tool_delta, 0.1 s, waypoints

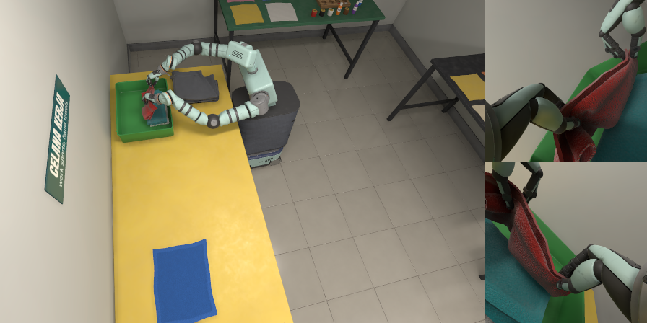R -461 1410 1339, -28 95 -17, -90 -31 -30, 3, tips 8 29 105, 17 42 105, 3 46 106. L -457 1387 1172, -40 91 11, 88 41 -25, 3, tips 16 -24 105, 14 -41 105, 3 -40 104. Base. Camera 1532, 8 87 49, 100 -9 0

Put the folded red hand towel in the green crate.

R500500500500500500497t506518494i500492497m500493496 L498501506500500500497t498480494i502511496m500502499 B500500500
